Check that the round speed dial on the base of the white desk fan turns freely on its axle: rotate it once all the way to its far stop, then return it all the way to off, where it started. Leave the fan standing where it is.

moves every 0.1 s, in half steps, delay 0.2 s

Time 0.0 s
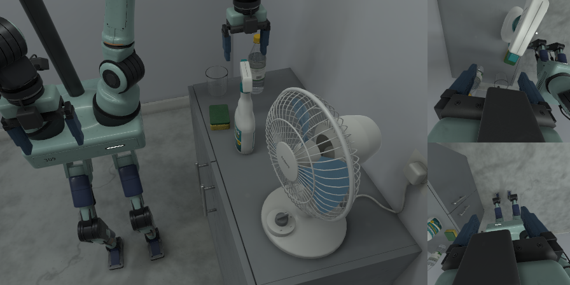C546 R414616367500600500403500476094e350561406 L518619453500600500403500476094e444554464

hold
R500494500 L500494500
R500476497e498480494 L500478497e502482512
R502456496e497458490 L502458496e503464519
R502442493499500498500e494438487 L502444493499500498500e504448520
R502444493e492432488 L502444493e503444516
R500452497500500500500e491432487 L500452497e503446510
R500468506e491440487 L500468506501500502500e502454509
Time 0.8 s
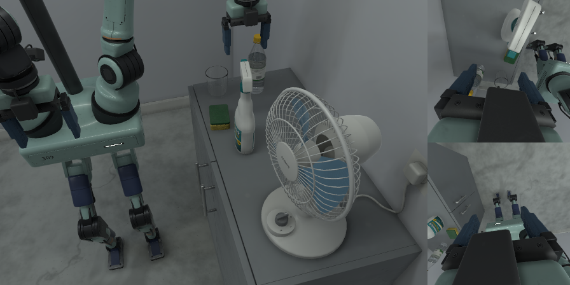C546 R414609366500600500403500476094e349555404 L518613453500600500403500476094e444550467

R498488507501500502500 L499486508e502474509
hold
L498500504
hold
hold
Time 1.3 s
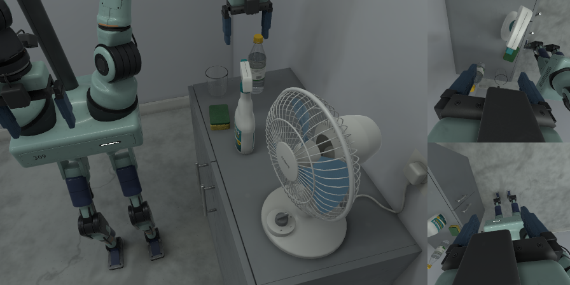C546 R414604366500600500403500476094e348544402 L518607453500600500403500476094e445541468

hold
L488494468503494497500
R500500500 L475490440505488493497
L458486404507480489500
L452484378507474486497
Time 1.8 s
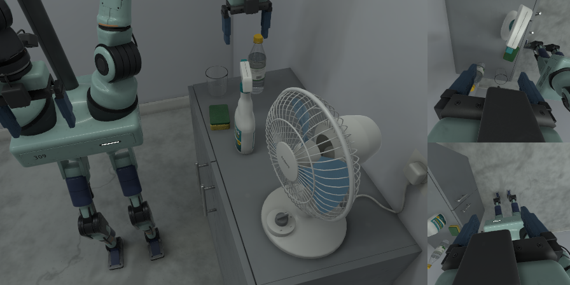C546 R414603366500600500403500476094e348545402 L518606452500600500403500475094e445542469

L447490361508468485500
L448498355507466484497
L449510354507462484500
L452520354504458483500
L456536356503456482500
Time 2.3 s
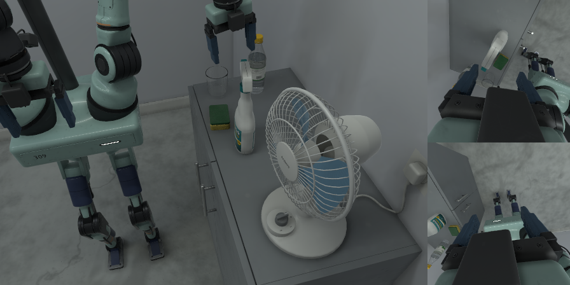C546 R414603366500600500403500476094e348545402 L508604427509599507410512458087e441541466

L463548358499454480495
L473564363497450479500
L481576369495448475497
L490592377494446474500
L498602383491446471497
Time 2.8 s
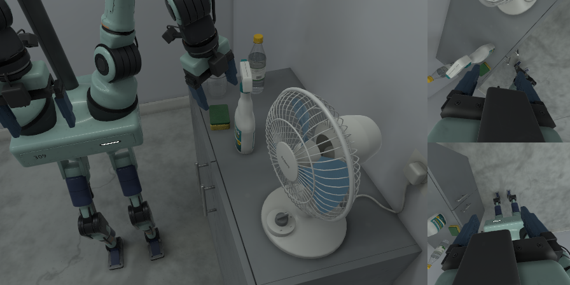C546 R414603367500600500403500476094e348545402 L499612396520597515431525432082e453542453

L510610394487446469500
L519614405486446465497
L529614417485446463500
L536612428485448460497
L542604438486450459500
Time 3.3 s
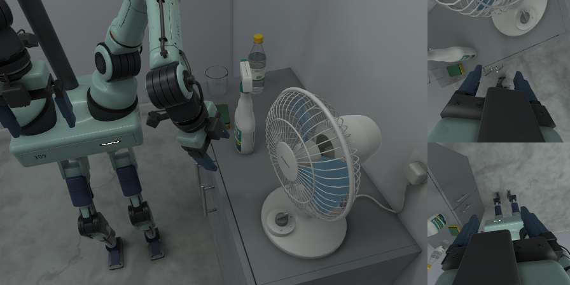C546 R414603366500600500403500476094e348545402 L499634371533592520470531410073e469554429

L546594446487452456497
L551582452490454454500e503590405
L553568458490454451497e497594410
L554554462493456451500
L555538463494456450500
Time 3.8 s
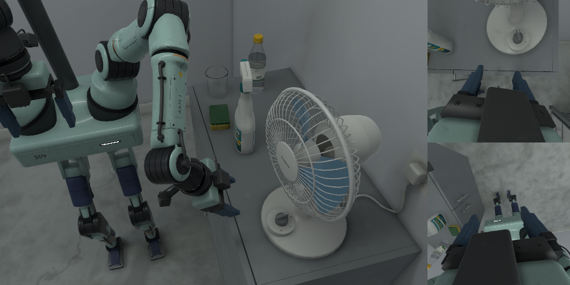C546 R414603367500600500403500476094e348545402 L507656357551581528514524404067e473572406

L554518465497458450500
L550502466498460449496
L541490471501466457500
L529486478501474467500
L517488489502484480500
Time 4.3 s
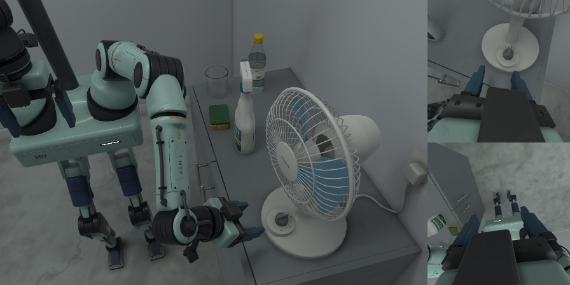C546 R414603366500600500403500476094e348545402 L518664349566561545551508414060e468594389

hold
hold
hold
hold
L522502505500496500500
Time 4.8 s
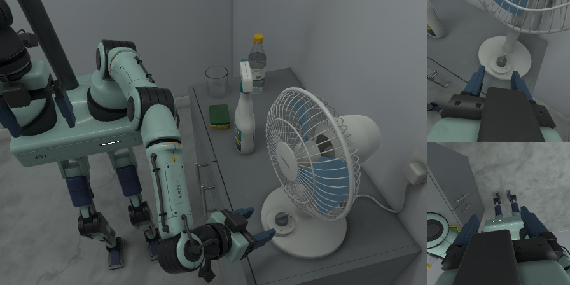C546 R414603367500600500403500476094e348545402 L522662346568550553561500421060e464607383

L542508512500490500494
L556516523500486500500
L556522529499486498494
L550526534
L545528535
L536524530500498500500
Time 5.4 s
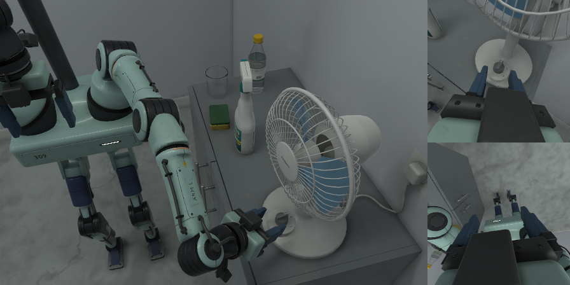C546 R414603366500600500403500476094e348545402 L530664349565550558567500425048e465615382

L525518521
L512512511
L504506505500500500494
hold
L500500500500500500494
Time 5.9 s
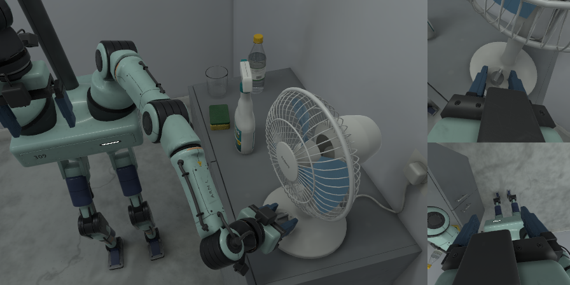C546 R414603367500600500403500476094e348545402 L537669355563550559568500427048e470617385

hold
L500500500500500500494
hold
L500500497500502500494
hold
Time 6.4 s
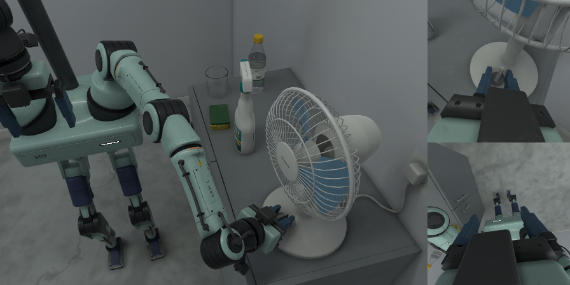C546 R414603367500600500403500476094e348545402 L537669355563550559569500427031e470617385

hold
L500500497500500500500
hold
hold
hold
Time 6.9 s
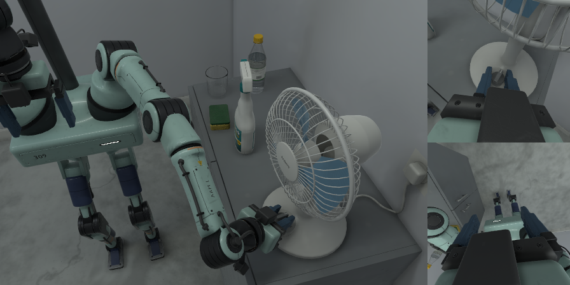C546 R414603367500600500403500476094e348545402 L537669355564550559568500427031e470617385

L500500497500504500500
L500500497500508500500
L502500496500516500500
L502500496500524500500
L502500496500532500500
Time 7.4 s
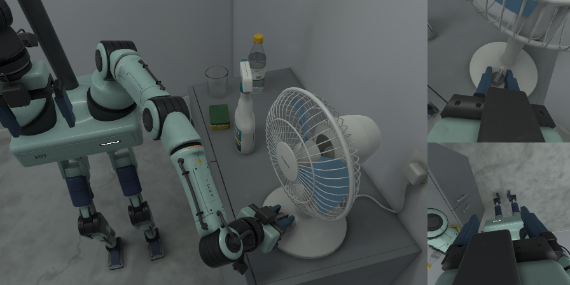C546 R414603367500600500403500476094e348545402 L537669355565550558567500425031e470615385

L503500495500536500500e516422528
L503498495500542500500
L503498495498546501500
L503498495500552500500
L503498495500556500500
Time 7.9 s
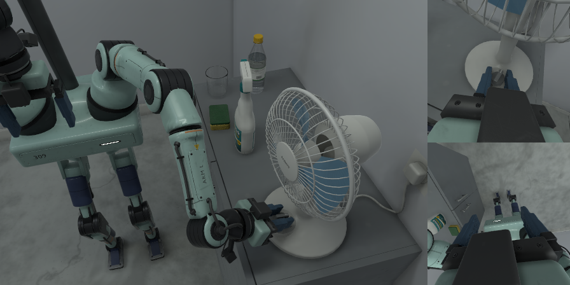C546 R414603367500600500403500476094e348544402 L538669355577549540546500411031e473600390

L503498495500560500500
L502498493500564500500
L502498493500566500500
L502498493500564500500
L502498496500554500500
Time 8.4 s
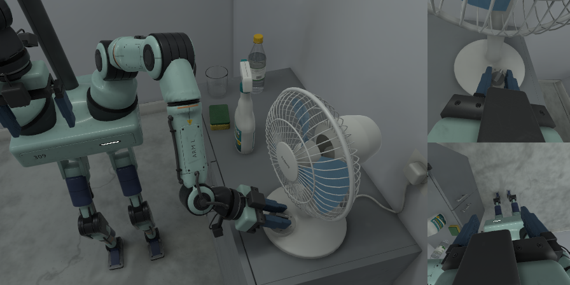C546 R413603367500600500403500476094e348544402 L538669353587549503504500400031e475584398

L500498497501540502500
L502498499502522499500
L500498500502510499500
hold
hold
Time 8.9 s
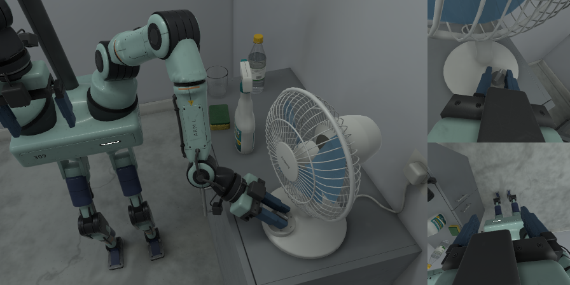C546 R414603367500600500403500476094e348544402 L538669353583550475472500404031e477577406

hold
hold
hold
L503496500
hold
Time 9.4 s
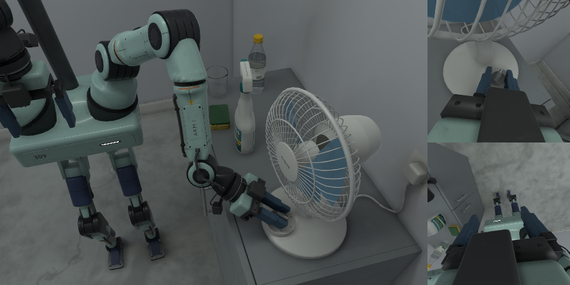C546 R414603366500600500403500476094e348544402 L538669353583550474471500404031e477576406

hold
hold
hold
hold
hold
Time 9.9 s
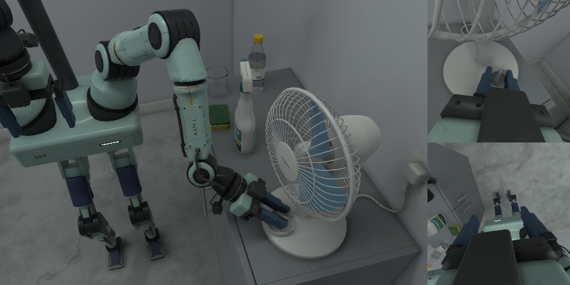C546 R414603366500600500403500476094e348544402 L538669353583550474471500404031e477576406

L503496500499500498515
hold
L500500500500500500500
hold
L500502500502494499500
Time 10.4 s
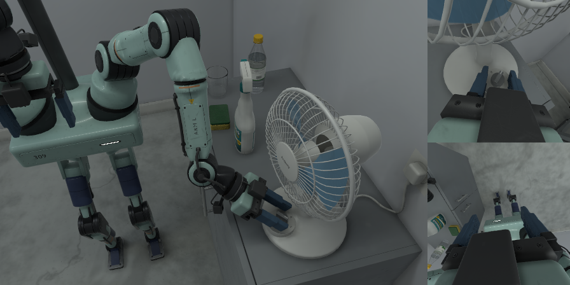C546 R414603367500600500403500476094e348544402 L538668353583550474471499404046e477576407

L498502501500484500500
L501500502500468500500
L500500503500448500500
L501500504500432500500e485552452
L497502505500424500500
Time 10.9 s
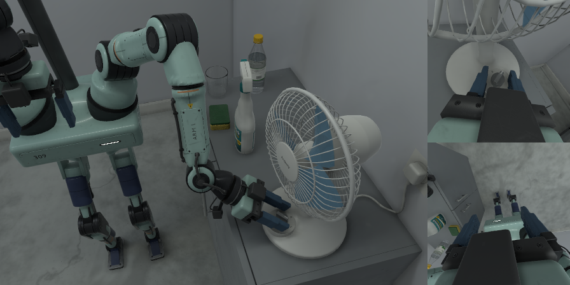C546 R414603367500600500403500476094e348544402 L538668353586549485482500402046e476578404

L496502508501426502500
L495502507500430503500
L494500505498436501500
L495502504500442500500
L497500503500450500500
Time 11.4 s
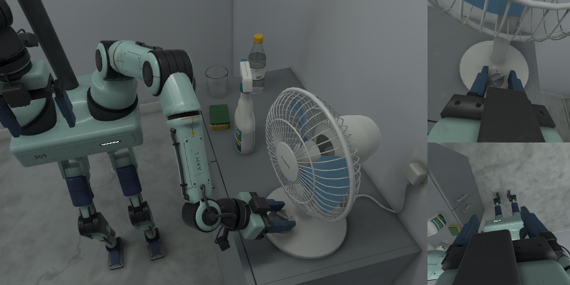C546 R414603367500600500403500476094e348545402 L538668354581550531535500406046e473591394

L498500504500458500500
L500500503500466500500
L500500503500476500500
L500500500499486498500
L500498500
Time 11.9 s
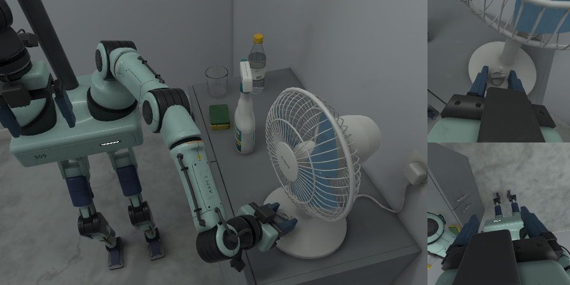C546 R414603367500600500403500476094e348545402 L538669355567550555563500423046e471610386

L500498500500498500494
hold
L500500500500500500494
hold
L500500500500500500494
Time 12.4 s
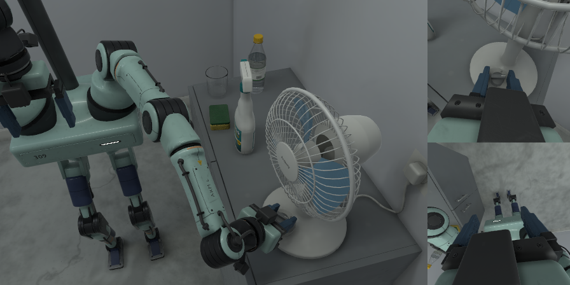C546 R414603367500600500403500476094e348545402 L537668355563550559568500427036e470616385

hold
L502500499500500500494
hold
L502500499500502500500
L502500499500504500500
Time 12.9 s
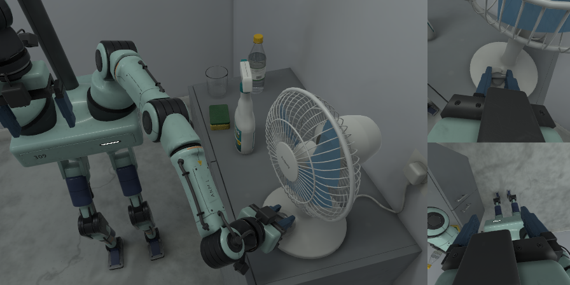C546 R414603367500600500403500476094e348545402 L537669355563550559568500427031e470616385

L502498499502512499500
L503498497500520500500
L503498497500528500500
L503498497500534500500
L503498497500538500500
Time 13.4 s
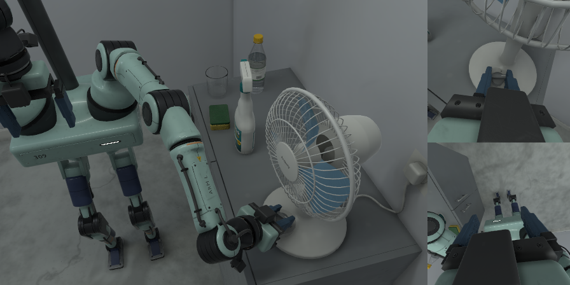C546 R414603367500600500403500476094e348545402 L537669355568550554563500422031e471611386

L505498496500542500500e513426531
L505498496500548500500
L503498495500554500500
L503498495500558500500
L503498495500562500500
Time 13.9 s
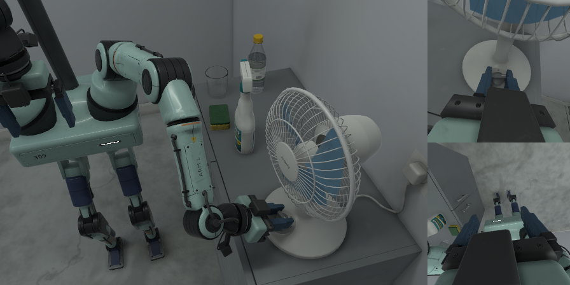C546 R413603367500600500403500476094e348545402 L538669354581550531535500407031e473595391

L503498495500564500500
L503498495500566500500
L502498496500566500500
L502498496500566500500
L500498497500558500500
